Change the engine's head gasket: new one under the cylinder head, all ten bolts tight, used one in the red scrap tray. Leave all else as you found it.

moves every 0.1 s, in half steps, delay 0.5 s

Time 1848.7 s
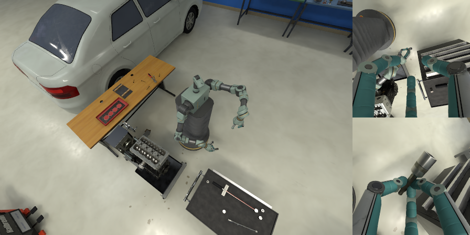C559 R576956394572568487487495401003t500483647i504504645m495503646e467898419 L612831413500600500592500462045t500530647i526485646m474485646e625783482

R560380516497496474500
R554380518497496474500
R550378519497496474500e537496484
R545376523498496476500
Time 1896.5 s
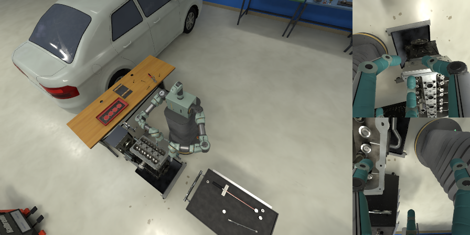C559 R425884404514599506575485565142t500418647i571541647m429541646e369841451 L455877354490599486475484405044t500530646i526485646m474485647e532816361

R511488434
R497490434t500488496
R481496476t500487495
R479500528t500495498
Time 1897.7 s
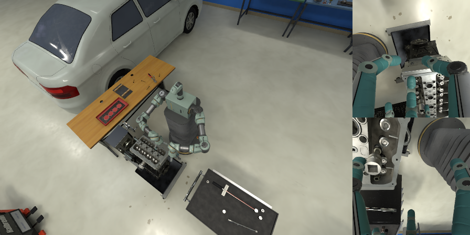C559 R423882395514599505575486565142t500410643i571541647m429541646e373839446 L455877354490599486475484405044t500530646i526485646m474485647e532816361

R511488434
R495488436t500488495
R481494476t500487495
R479500528t500496498
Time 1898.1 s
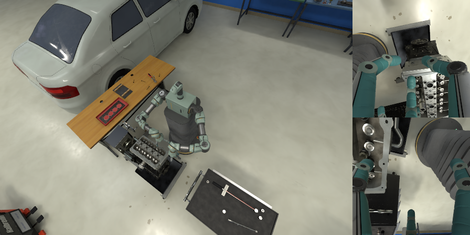C559 R425884401514599505575486565142t500420648i571541647m429541646e371841449 L455876354490598486475484405044t500530646i526485646m474485647e532816361

R475504565t500501500
R475504573t500502501e456516543
R490506573t500506503e464520540
R507508568t500510505
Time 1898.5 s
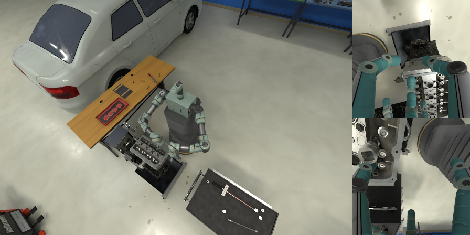C559 R428882388514599506575485564142t500418646i571541647m429541646e380838441 L456877354490598486475484405044t500530646i526485646m474485647e532816361

R521502524t500510504
R519496474t500502501
R520492440t500499500
R519492436t500498499
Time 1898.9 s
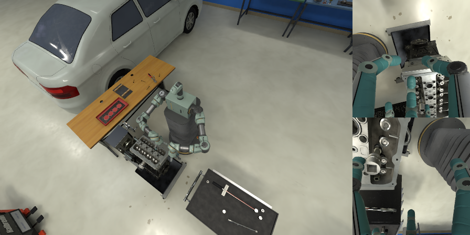C559 R423883395514599505575486565142t500410642i571541647m429541646e373839446 L455877354490599486475484405044t500530646i526485646m474485647e532816361

R511488434t500494498
R495488436t500488495
R482494478t500487495
R481500528t500496498
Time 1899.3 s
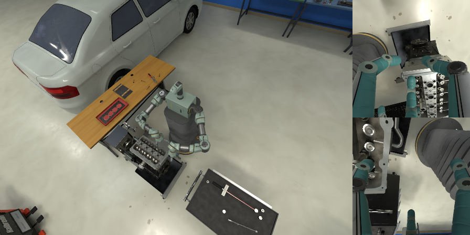C559 R425884401514599505575486565142t500420647i571541647m429541646e372841449 L455876354490598486475484405044t500530646i526485646m474485647e532816361

R477504565t500501500
R477502571t500503501e456516543
R490506573e464520540
R507508568t500510505
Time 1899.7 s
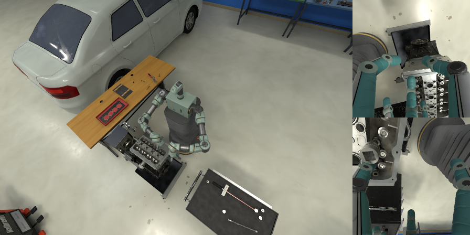C559 R428882389514599506575485564142t500420647i571541647m429541646e379839441 L456877354490598486475484405044t500530646i526485646m474485647e532816361

R519502524t500508504
R517496472t500502501
R520492440t500499499
R519492436t500498499
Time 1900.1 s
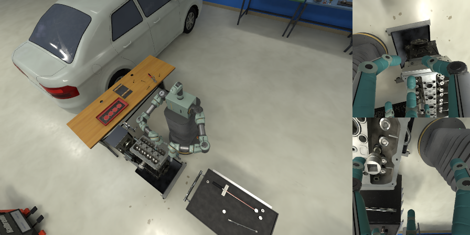C559 R423883395514599505575486565142t500410643i571541647m429541646e373839446 L455877354490599486475484405044t500530646i526485646m474485647e532816361

R511488434
R495488436t500487496
R482494478t500487495
R479500528t500496498
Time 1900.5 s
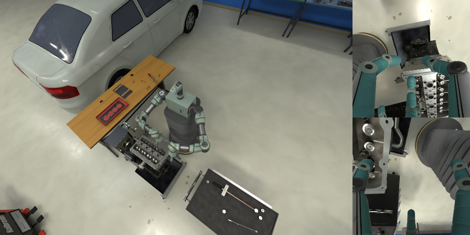C559 R425884401514599505575486565142t500420648i571541647m429541646e372841449 L455876354490598486475484405044t500530646i526485646m474485647e532816361

R475504565t500501500
R477504571
R490506573t500506503e466518538
R507508568t500510505
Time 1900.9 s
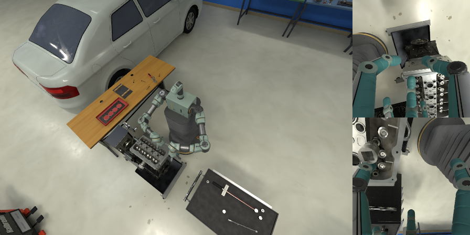C559 R428882389514599506575485564142t500420647i571541647m429541646e379839441 L456877354490598486475484405044t500530646i526485646m474485647e532816361

R519502524t500510504
R519496474t500502501
R522492441
R521490435t500498499
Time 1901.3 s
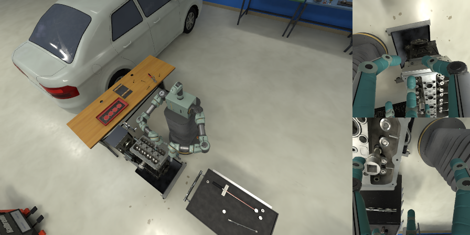C559 R423883395514599505575486565142t500410643i571541647m429541646e373839446 L455877354490599486475484405044t500530646i526485646m474485647e532816361

R511488434t500494498
R495488436t500488496
R482494478t500488495
R481500528t500497498
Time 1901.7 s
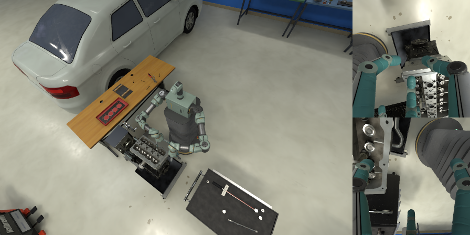C559 R425884401514599505575486565142t500420648i571541647m429541646e372841449 L455876354490598486475484405044t500530646i526485646m474485647e532816361

R475504565t500501500
R475504571e458520543
R490506573t500505502e464518540
R507508572t500509504e473520533
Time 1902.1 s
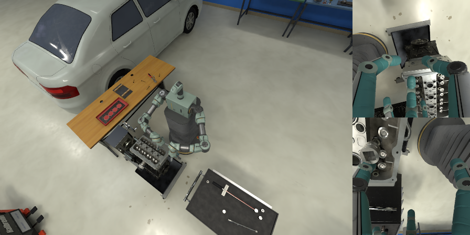C559 R428883389514599506575485564142t500420648i571541647m429541646e379839441 L456877354490598486475484405044t500530646i526485646m474485647e532816361

R514506553t500508504e484508520
Rt500502501e495504507
Rt500499500
hold
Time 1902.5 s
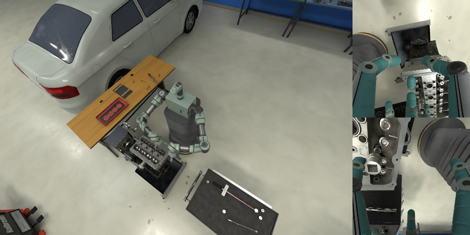C559 R423883395514599505575486565142t500410643i571541647m429541646e373840446 L455877354490599486475484405044t500530646i526485646m474485647e532816361

hold
R505492475
R511490451
R519488434
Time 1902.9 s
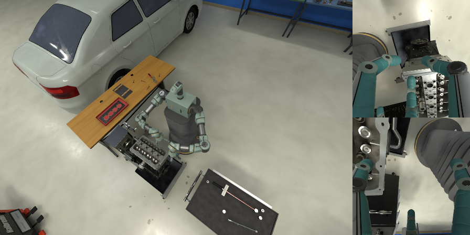C559 R424885404514599505575486565142t500420648i571541647m429541646e369842451 L455877354490598486475484405044t500530646i526485646m474485647e532816361

R521490435
R513488432t500495498
R495488434t500488495
R481494476t500487495
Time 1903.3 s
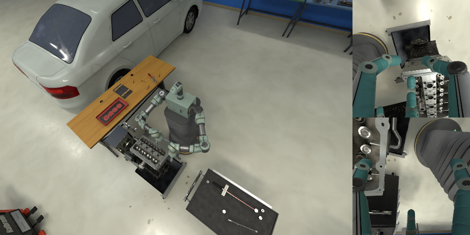C559 R424885403514599506575485564142t500418647i571541647m429541646e370841451 L455877354490599486475484405044t500530646i526485646m474485647e532816361

R479500530t500496498e480514520
R477504565t500501500
R475504573
R490506573t500506503
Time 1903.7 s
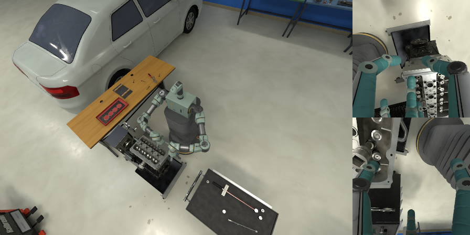C559 R428883393515599506575485564142t500427650i571541647m429541646e377840443 L455876354490598486475484405044t500530646i526485646m474485647e532816361

R507508570t500511505
R521504524t500510504
R519496472t500502501
R520492440t500499500
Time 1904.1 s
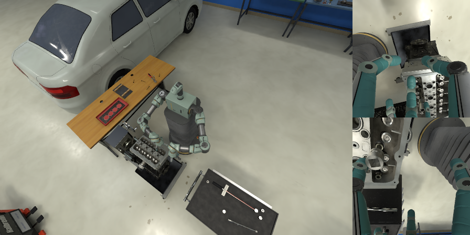C559 R424883393514599505575486565142t500410643i571541647m429541646e374841446 L455877354490599486475484405044t500530646i526485646m474485647e532816361

R519490436t500498499
R511488434t500494498
R495488436t500488495
R482494478t500487495
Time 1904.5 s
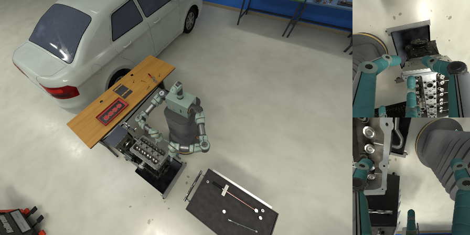C559 R425884402514599505575486565142t500420647i571541647m429541646e372841449 L455876354490598486475484405044t500530646i526485646m474485647e532816361

R481500530t500496498e478510520
R477502565t500501501e456514541
R477504571e456514543
R489506571t500505502e464514538
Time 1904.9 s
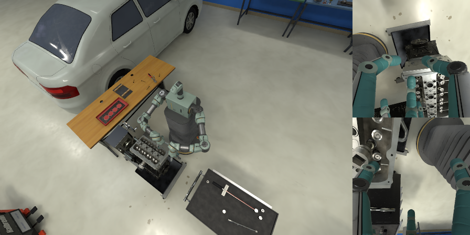C559 R428883393515599506575485564142t500427650i571541647m429541646e377840443 L455876354490598486475484405044t500530646i526485646m474485647e532816361

R507510568t500510504e475518531
R519502524t500509503
R517496474t500502501
R520490440t500499500
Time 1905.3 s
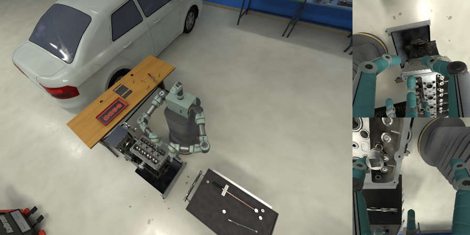C559 R425883392514599506575486565142t500413644i571541647m429541646e376840444 L455877353490599486475484405044t500530646i526485646m474485647e532816361

R519490436
R511488434t500494498
R495490436t500488496
R482496478t500487495
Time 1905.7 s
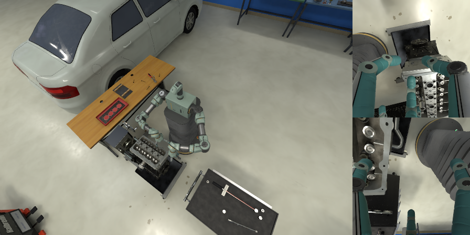C559 R424885402514599505575486565142t500419647i571541647m429541646e370842450 L455877354490598486475484405044t500530646i526485646m474485647e532816361

R479500528t500496498
R475502565t500501500
R477502571
R492506573e466518538
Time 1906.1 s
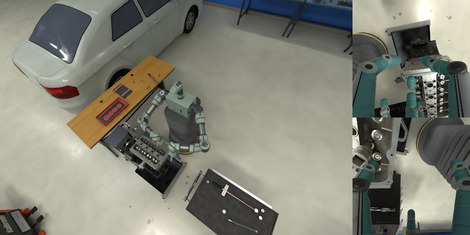C559 R428883393515599506575485564142t500427650i571541647m429541646e378840443 L455876354490598486475484405044t500530646i526485646m474485647e532816361

R509508567t500510505
R519502524t500510504
R517496472t500503501
R520492440t500499499
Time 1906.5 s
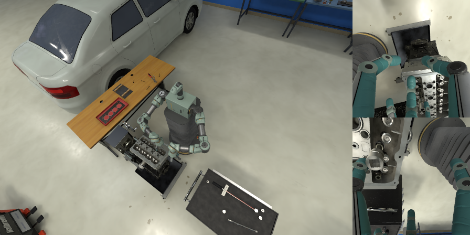C559 R425883392514599506575486565142t500413644i571541647m429541646e376840445 L455877353490599486475484405044t500530646i526485646m474485647e532816361

R521490435
R511488436t500493498
R495490436t500487496
R482496478t500487495
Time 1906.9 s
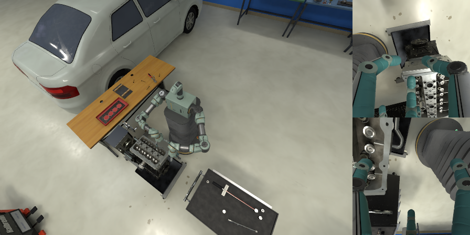C559 R424885402514599505575486565142t500419647i571541647m429541646e370842450 L455876354490598486475484405044t500530646i526485646m474485647e532816361

R481500528t500496498
R477502565t500501500
R477502573t500503501e456516543
R489506571t500505502
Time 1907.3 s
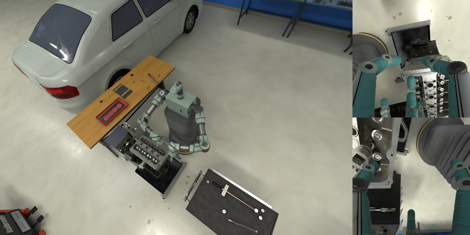C559 R428883393515599506575485564142t500427649i571541647m429541646e378840443 L455876354490598486475484405044t500530646i526485646m474485647e532816361

R507508568t500510505
R519504524t500508504
R517496474t500502501
R520492440t500499499
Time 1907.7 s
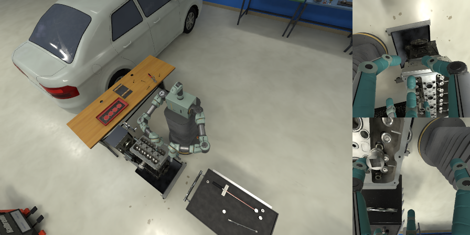C559 R424884393514599505575486565142t500411643i571541647m429541646e373840446 L455877354490599486475484405044t500530646i526485646m474485647e532816361

R519490436t500498499
R511488434t500494498
R495488436t500487496
R481494476t500487495
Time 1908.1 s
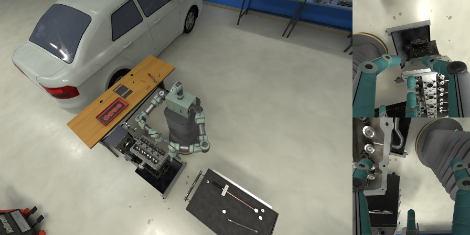C559 R424885402514599505575486565142t500419647i571541647m429541646e370842450 L455877354490598486475484405044t500530646i526485646m474485647e532816361

R479500528t500496498e480512520
R475504565t500501500
R477504573
R490506573t500506503
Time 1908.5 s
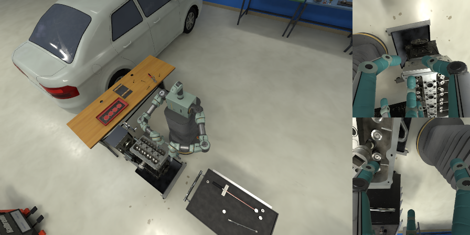C559 R428883391514599506575485564142t500424649i571541647m429541646e379840442 L456877354490598486475484405044t500530646i526485646m474485647e532816361

R507508572t500511505
R513506551t500510504
R509502525t500502501
hold
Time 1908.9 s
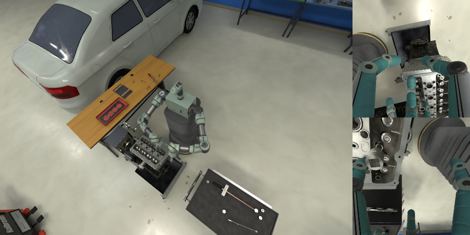C559 R425884392514599506575486565142t500412644i571541647m429541646e376841444 L455877353490599486475484405044t500530646i526485646m474485647e532816361

Rt500498499
hold
R500496500
R503494476
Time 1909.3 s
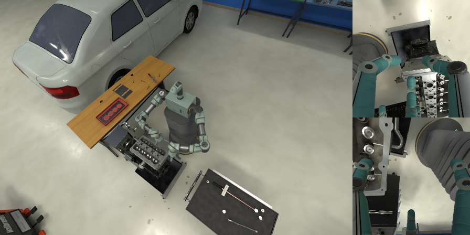C559 R424885404514599505575486565142t500420647i571541647m429541646e369842451 L455876354490598486475484405044t500530646i526485646m474485647e532816361

R511492451
R517490436
R522490437
R511488434t500494498e548498459
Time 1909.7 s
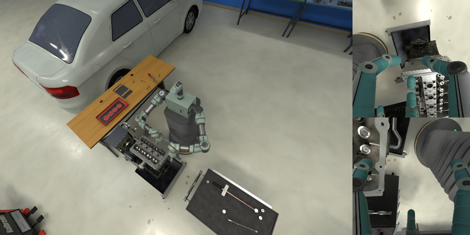C559 R424885404514599506575485565142t500419647i571541647m429541646e370842451 L455877354490599486475484405044t500530646i526485646m474485647e532816361

R497490434t500488496
R481496476t500486495
R481502528t500496498
R475502565t500501500
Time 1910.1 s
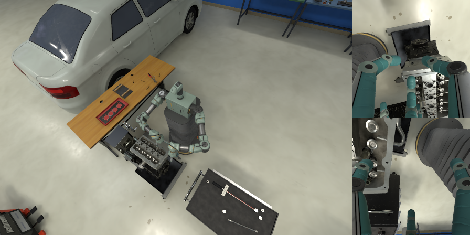C559 R426885398515599507575485564142t500423648i571541647m429541646e374841447 L455877354490598486475484405044t500530646i526485646m474485647e532816361

R475502573t500503501
R490504573
R509508567t500509504
R519504524t500507504
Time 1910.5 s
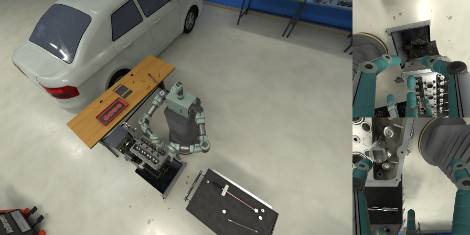C559 R427884388514599507575485564142t500416645i571541647m429541646e378840442 L455877353490599486475484405044t500530646i526485646m474485647e532816361

R517496472t500502501e528504475
R520492440t500499500e546500457
R521492435e550496455
R511490434t500494498e548492457
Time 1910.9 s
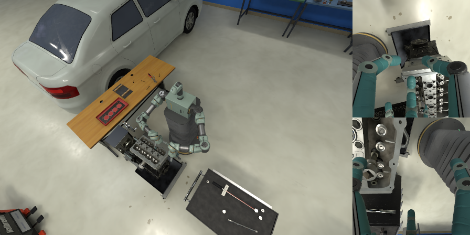C559 R422884398514599505575486565142t500414644i571541647m429541646e372841448 L455877354490598486475484405044t500530646i526485646m474485647e532816361

R495488436t500488495e541494466
R482494478t500487495
R479500528t500496498
R475502565t500501500
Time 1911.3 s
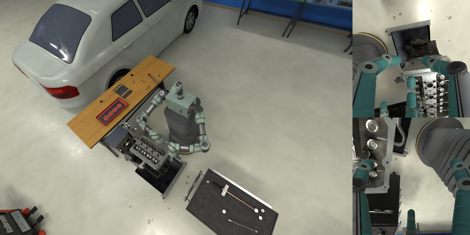C559 R426885398515599506575485564142t500424649i571541647m429541646e374842447 L455877354490598486475484405044t500530646i526485646m474485647e532816361

R475502571
R490506573t500506503
R509508567t500510505
R521504526t500509504
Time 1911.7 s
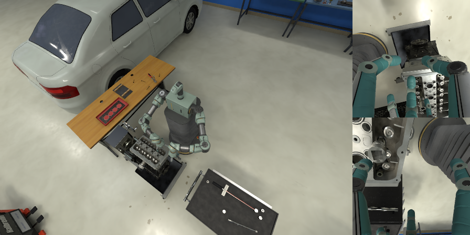C559 R427884388514599506575485564142t500416646i571541647m429541646e378841442 L455877353490599486475484405044t500530646i526485646m474485647e532816361

R519496474t500502501
R520492440t500499499
R519490434t500498499
R511490434e548498459
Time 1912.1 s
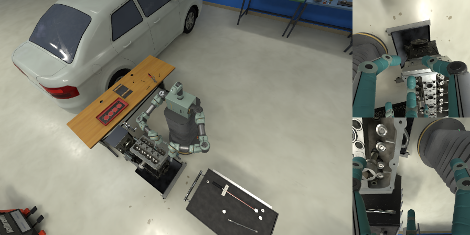C559 R422885398514599505575486565142t500412644i571541647m429541646e372842449 L455877354490598486475484405044t500530646i526485646m474485647e532816361

R495490436t500487496e541500468
R482496478t500487495
R479500530t500496498
R475502565t500501500
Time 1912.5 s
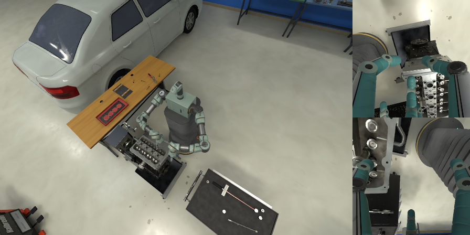C559 R426885398515599506575485564142t500423649i571541647m429541646e374842447 L455877354490598486475484405044t500530646i526485646m474485647e532816361

R477502573t500503501
R489506571
R509508567t500509504
R519504524t500508504
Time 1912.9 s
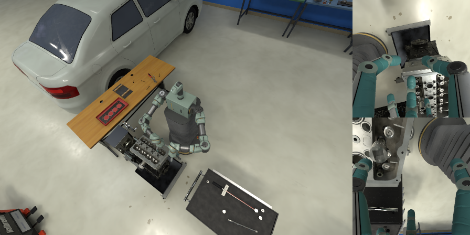C559 R427884387514599506575485564142t500416646i571541647m429541646e380841441 L455877353490599486475484405044t500530646i526485646m474485647e532816361

R517496474t500502501
R520490440t500499500e546498457
R521490435e550496455
R511488434t500494498e550496457
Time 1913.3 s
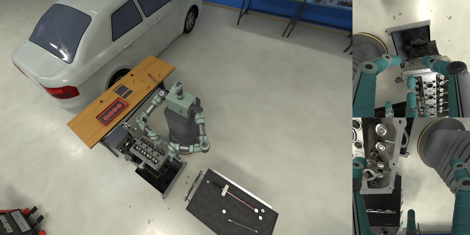C559 R423885399514599505575486565142t500416645i571541647m429541646e371842450 L455877354490598486475484405044t500530646i526485646m474485647e532816361

R495490436t500488495e541496466
R482494478t500487495
R479500528t500496498
R474502563t500501500
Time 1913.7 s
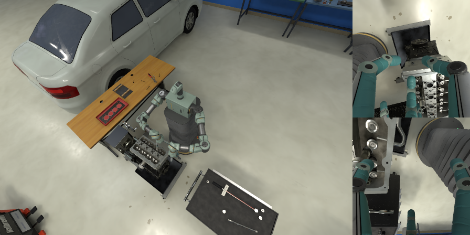C559 R426885398515599506575485564142t500424649i571541647m429541646e374842447 L455877354490598486475484405044t500530646i526485646m474485647e532816361

R477504571t500502501
R492508573t500506503
R509510569t500510505
R519504526t500510504
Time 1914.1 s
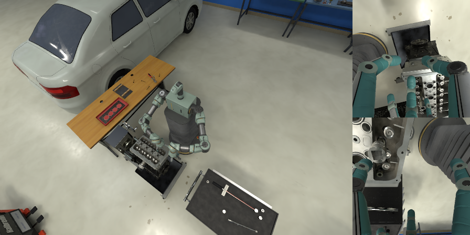C559 R427884387514599507575485564142t500417646i571541647m429541646e380841441 L455877353490599486475484405044t500530646i526485646m474485647e532816361

R517496474t500503501
R520490440t500499499
R521490433
R511488434t500494498e550496457
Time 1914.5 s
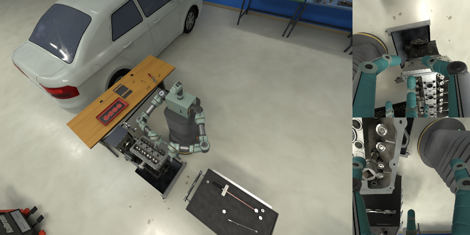C559 R422885397514599505575486565142t500412644i571541647m429541646e372842448 L455877354490598486475484405044t500530646i526485646m474485647e532816361

R495490436t500487496
R482496478t500487496
R479502530t500496499
R475502565t500501500
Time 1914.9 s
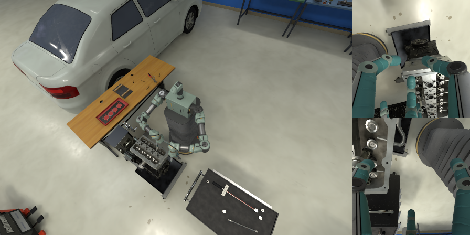C559 R426885398515599506575485564142t500424649i571541647m429541646e374842447 L455877354490598486475484405044t500530646i526485646m474485647e532816361

R475502573t500503501
R489506571t500505502
R507508572t500509504
R515506551t500508503
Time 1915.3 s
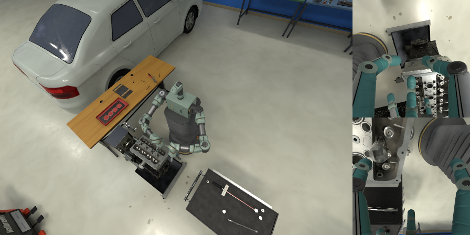C559 R427884387514599507575485564142t500416646i571541647m429541646e380841441 L455877353490599486475484405044t500530646i526485646m474485647e532816361

R509502527t500502501
Rt500499500
Rt500498499
hold
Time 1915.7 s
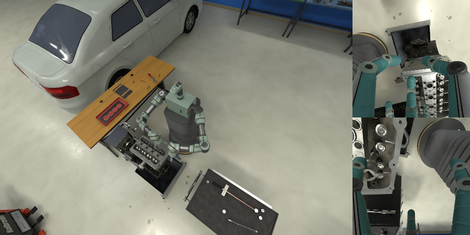C559 R422885398514599505575486565142t500413645i571541647m429541646e372842449 L455877354490598486475484405044t500530646i526485646m474485647e532816361

R500496498
R503492476e520506482
R509488449
R517488434
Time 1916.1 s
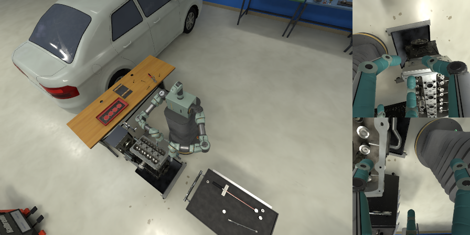C559 R424886404514599505575486565142t500419647i571541647m429541646e370843451 L455877354490598486475484405044t500530646i526485646m474485647e532816361

R519490434
R513490432
R495490434t500487496
R481496476t500486495
